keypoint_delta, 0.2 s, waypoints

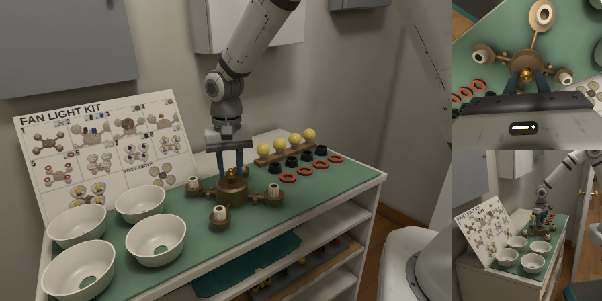R -12 336 574, 0 100 0, -100 0 -9, 34. Base. Camera 429, -3 43 90, 100 7 0

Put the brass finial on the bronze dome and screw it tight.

R500500500490500526509501474 B500500500
